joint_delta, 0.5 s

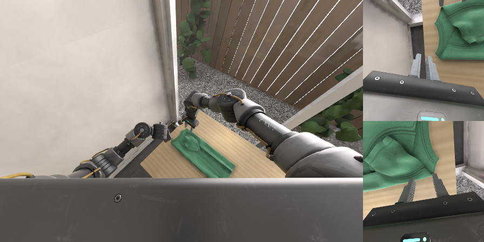R joints 67 -6 -120 41 -54 9 8, 542 -54 66, -6 6 -100, 68 73 0, 42. L joints 20 16 -45 99 -49 -77 35, 477 91 121, 43 -7 -90, -80 -50 -34, 14. Torso joints 938. Base. Head 0 58. Camera 119 0 839, 53 0 -85, 0 -100 0

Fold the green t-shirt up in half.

R499499499497500501499500 L417321722378564400354500 B500500500
